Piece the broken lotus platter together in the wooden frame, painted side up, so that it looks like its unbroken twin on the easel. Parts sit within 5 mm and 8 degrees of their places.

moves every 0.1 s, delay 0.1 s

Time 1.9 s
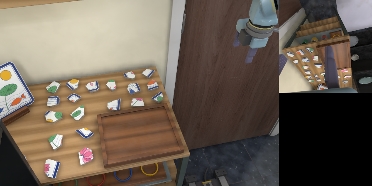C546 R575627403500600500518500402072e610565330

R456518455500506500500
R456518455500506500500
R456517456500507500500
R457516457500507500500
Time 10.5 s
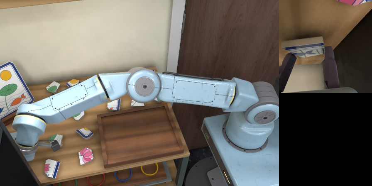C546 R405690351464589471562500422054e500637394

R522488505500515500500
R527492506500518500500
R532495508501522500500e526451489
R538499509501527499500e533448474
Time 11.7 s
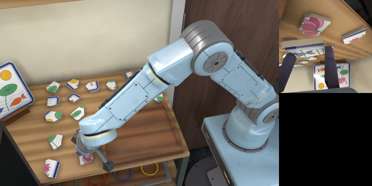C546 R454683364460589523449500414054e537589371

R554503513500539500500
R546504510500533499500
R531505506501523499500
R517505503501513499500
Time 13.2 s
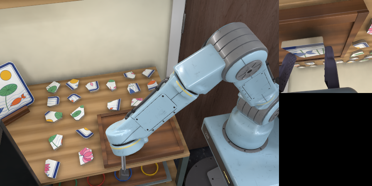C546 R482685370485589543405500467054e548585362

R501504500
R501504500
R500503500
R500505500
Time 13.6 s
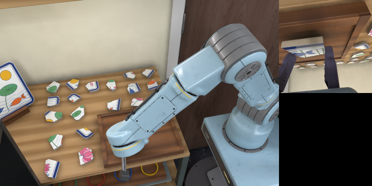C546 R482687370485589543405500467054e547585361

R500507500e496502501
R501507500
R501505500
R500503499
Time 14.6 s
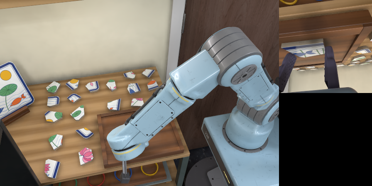C546 R482690370485589543405500467054e545586361

R500500500499501501504
R500499500500500500500
R499496500
R496493502500498500500
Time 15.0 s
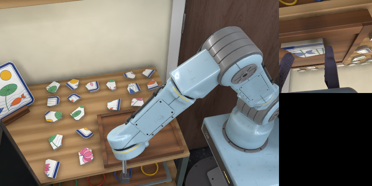C546 R482690370485589543405500468058e546586361

R491490506499495500500
R481490513498490499500
R469490522498483498500
R459493529497478498500
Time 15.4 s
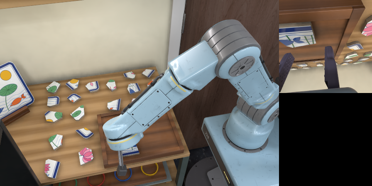C546 R476686374481590539410500457058e545585365

R453497533496474498500
R450500535496473497500
R449501535497472497500
R449500535497472497500
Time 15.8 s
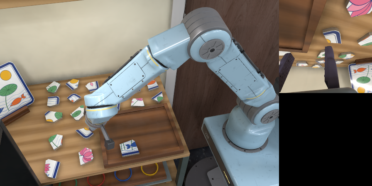C546 R453684390471593523437500422058e532588386

R449500535497472496500
R450501534498473496500
R453501532498475496500
R457501530498476496500
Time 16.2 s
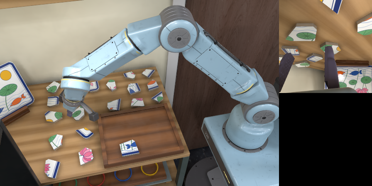C546 R434684404471595510468500405058e523597402

R462503527499479497500
R466504522500482498500
R469505519500483498500
R473511518499485497500
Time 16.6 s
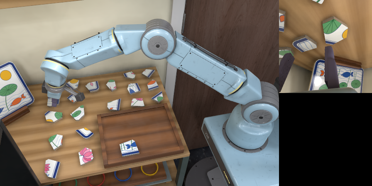C546 R418685415473596501499500400058e512614415

R478516515500488498500
R485516509500493499500
R493513504500497500500
R499507501
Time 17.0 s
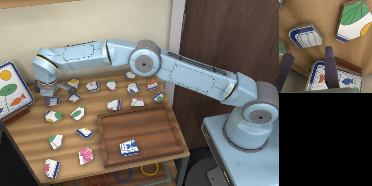C546 R410691421477597496513499401058e503633418

R500502500
hold
hold
R500504500
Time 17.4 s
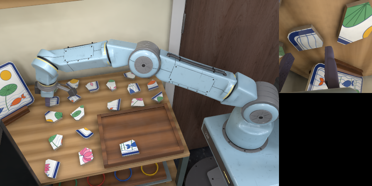C546 R409692421476597496514500401058e503634418

R500508500
R500510500
R500508500
hold
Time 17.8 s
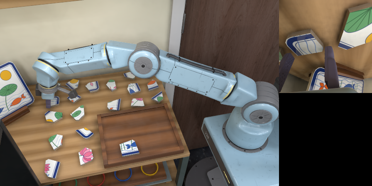C546 R409695421476597496514500401058e502635418

R500501500500499500490
hold
hold
hold
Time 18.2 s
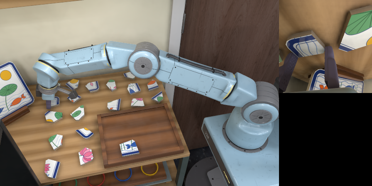C546 R409696421476597496515500401051e502636418

R500499500
R500493500500500500496
R500486500500501500500
R502478498500503500500
R505475496501506500500
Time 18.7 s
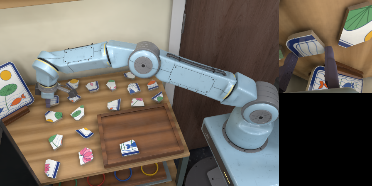C546 R409693421476597496514500401051e503635418

R512478492501515500500
R519485488500524500500
R525492484500531500500
R530497481500537499500e517461467
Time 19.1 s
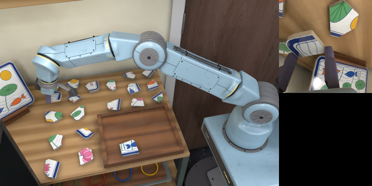C546 R416684417476597503486500401051e509617413

R532500479500540499500e516467459
R532499480500541500500e515475462
R533499480500542500500e515480464
R535500477500544499500e513484464
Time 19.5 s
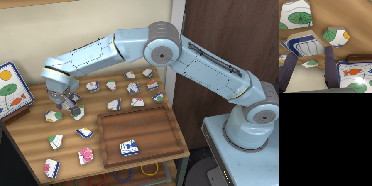C546 R428684409481597514438500421051e514607400

R535500476501546499500e512488465
R536500476501546499500
R536500476500546500500
R536500476500546500500
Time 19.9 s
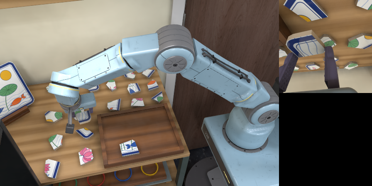C546 R443684399495597523403500477051e520601385

R535500476500545499500
R535500476500546499500
R536500476500546500500
R536500476500545500500
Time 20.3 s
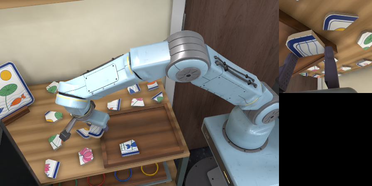C546 R459684388511597521411500545051e526597374

R534501478499544500500
R531502480499541500500
R526503484500532500500
R517505488500521500500
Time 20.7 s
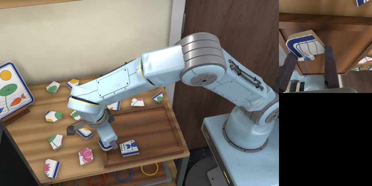C546 R474684379521597509458500591051e533593367

R509504493500513500500
hold
R501500500
hold
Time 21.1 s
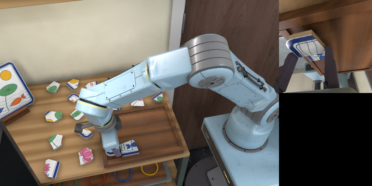C546 R479685375523597505479500598051e535593364

hold
R500502500500501500500
R501505501500502500500
R501505501
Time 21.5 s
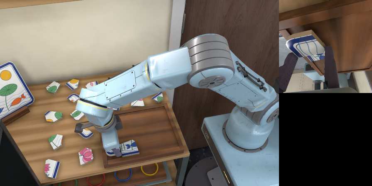C546 R479686375523597505479500598051e535593364

R501504500
R501504500
R500505500
R501503500
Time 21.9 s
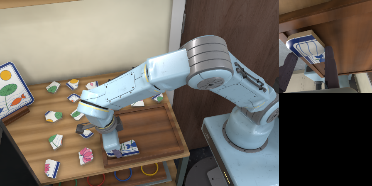C546 R479688375523597504480500598051e535593364

R502502500
R502502500
R500503500
R500504500
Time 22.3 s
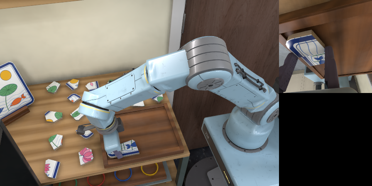C546 R480689375523597504480500598051e535593363

R499504499
hold
hold
R500500500
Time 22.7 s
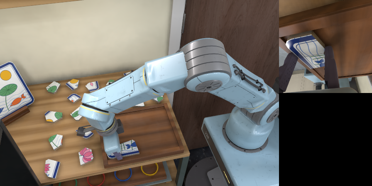C546 R480691375523597504480500598051e534594363

hold
R500500500500500500510
R500500500500500500503
hold
R500498500
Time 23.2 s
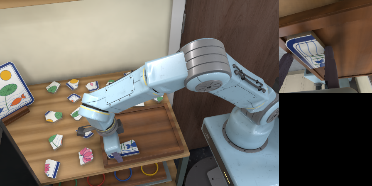C546 R480691375523597505480500598056e534594363

R499495502500500500512
R495491505500495499500
R488488510500489499500
R477488519500479498500
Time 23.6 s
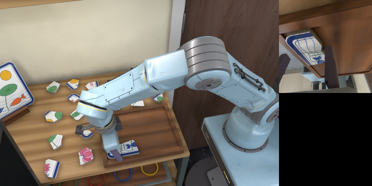C546 R478688377523597506475500597066e534594364

R468490528501470497500
R459495535502462497500
R455499538503459497500
R453501540504457497500
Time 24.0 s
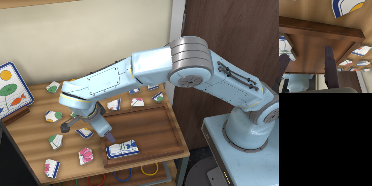C546 R463684390521596519432501574066e526598371

R453501540504456498500
R454500539504456499500
R454500539504457499500e484514528
R453500539504456500500
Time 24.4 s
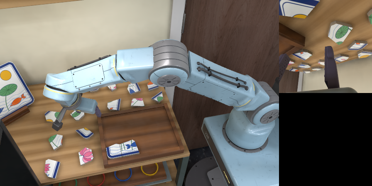C546 R443684407506594534401501517066e516607380

R453500539504457501500
R453501539504456502500
R453501539504456503500
R455502538503458504500
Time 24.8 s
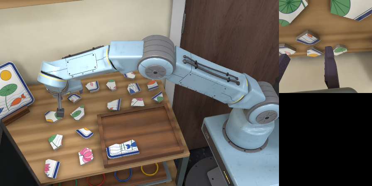C546 R422685425482592536412501453066e510614395

R458505534502461503500
R466510528502468503500
R474515521501476503500
R485515510500486502500
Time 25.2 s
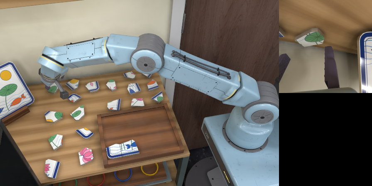C546 R406688439462589524448501415066e505625413

R494513504
R498506499500499501500
hold
R500501499
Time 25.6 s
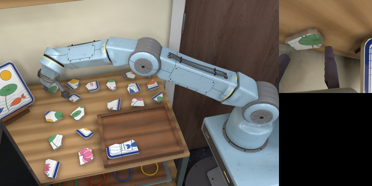C546 R403692441459589521455500411066e503632417

hold
hold
R500504500
R500508499
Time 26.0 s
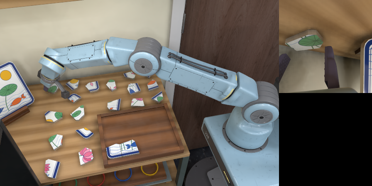C546 R403692441459589521455500411066e503632417

R500510499
R500508500
hold
R500502500499499500489
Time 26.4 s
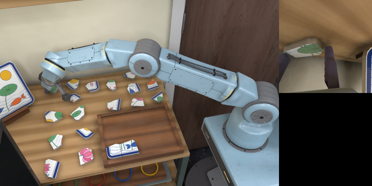C546 R403696441459589521455500411066e503633417

hold
R500500500500500500500
hold
hold
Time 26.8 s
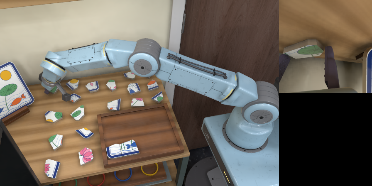C546 R403696441459589520456499410066e503633418

hold
hold
hold
R500499500
R500494500500500500496
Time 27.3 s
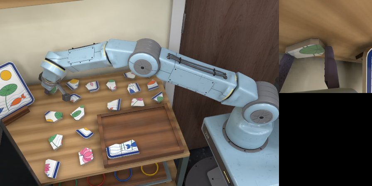C546 R403696441459589520456499410058e503633418

R501486500
R503478498500501500500
R507475495500503500500
R516478487500506500500
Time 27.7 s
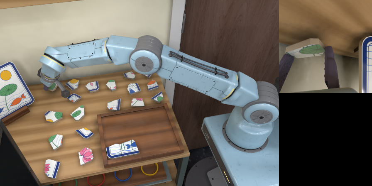C546 R404689440459589520455499411058e504630417

R527484478500510500500
R537491470501514500500
R543497466501516499500
R547500462500518499500
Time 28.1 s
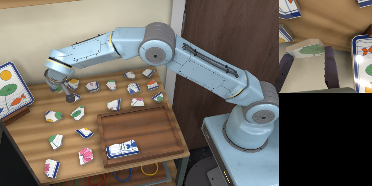C546 R417683430462589527440499420058e511613408

R549500461500519499500e525469458
R549500461500519499500
R549500461500519499500
R548500461500518499500
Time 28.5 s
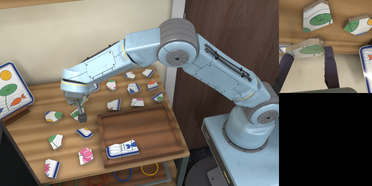C546 R438683413472589536420499440058e522598389

R548500461501518499500
R549500461501519500500
R549500460500519500500
R546502463500518499500
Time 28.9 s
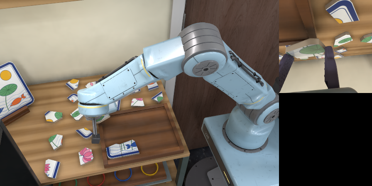C546 R459683396483589543407499464058e533591373

R541505467500516499500
R530508475500512499500
R520508483500508499500
R509505492
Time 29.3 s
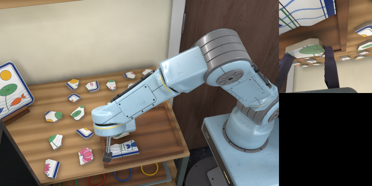C546 R475685383493589545401500484058e542588362

R503502497500501500500
R500500500
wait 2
R500501500
R500503500
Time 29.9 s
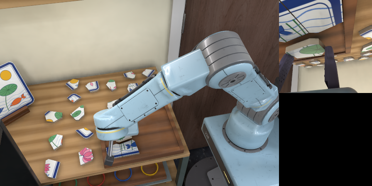C546 R476686382494589545401500486058e542589361

R500505500
R500507500
R500507499
R500506499
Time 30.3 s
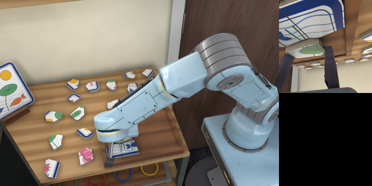C546 R476689382494589545401500486058e541590360

R500503499
R500502499
hold
hold
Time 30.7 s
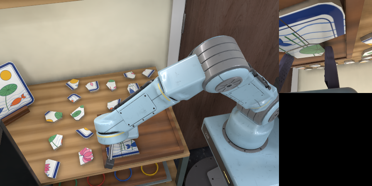C546 R476690381494589545401500486058e541591359

hold
R500500500500500500510
R500500500500500500503
R500499500
R500497500
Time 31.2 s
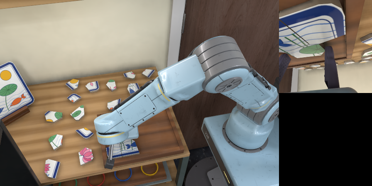C546 R476690381494589545401500486062e540591359

R498494502499501500489
R494491505498503500500
R487489511496507500500
R477490519492513500500
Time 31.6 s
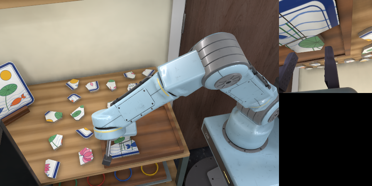C546 R475687383495590543401500489050e541590361

R468492527489518500500
R461496533487522500500
R457499536486524502500
R456501537486524504500e465523542
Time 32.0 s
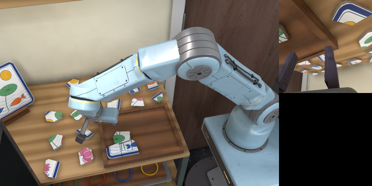C546 R460684395505596528402500518050e530594372

R457502536486524505500
R459505534487522506500
R463510530489520506500
R473515523492515505500
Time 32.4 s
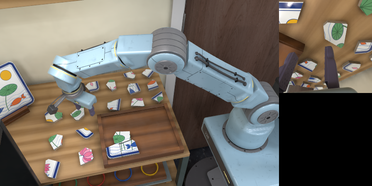C546 R442686411504600506414500551050e516605390

R482518515495510504500
R491515507498505502500
R497510502
hold
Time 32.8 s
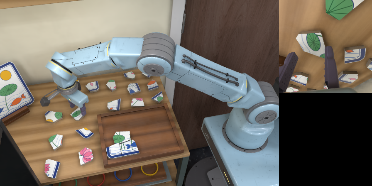C546 R435692416500600500421500562050e510614397

R500502500
hold
hold
R500504499
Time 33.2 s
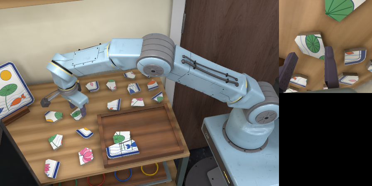C546 R435693416500600500421500562050e510614397

R501508499
R501510499499500500500
R500508500
hold
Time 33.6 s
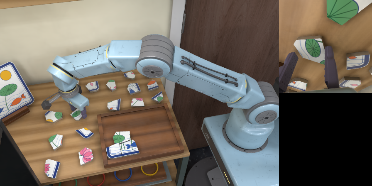C546 R435696416500600499421501562050e509615397

R500501500500500500489
hold
hold
hold
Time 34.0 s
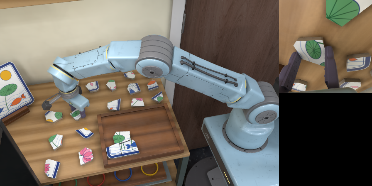C546 R435697416500600499421501562043e509616398

R500498500
R500493500500500500495
R501486500
R503478498500501500500
R508474496500503500500
